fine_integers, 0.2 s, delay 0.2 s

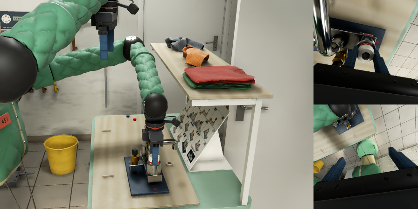R 536 -98 1376, 0 0 -100, 0 -100 0, 110. L 690 -21 967, 1 0 -100, 18 -98 0, 38. Camera 712 -1148 1593, -2 94 -35, 100 3 3
53617,-9778,137586,31407,-10,-24,11000,69028,-2104,96702,31258,2828,106,3820

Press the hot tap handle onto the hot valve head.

53855,-9815,137549,31400,-5,-48,11000,69169,-2079,96417,31264,2831,66,4920
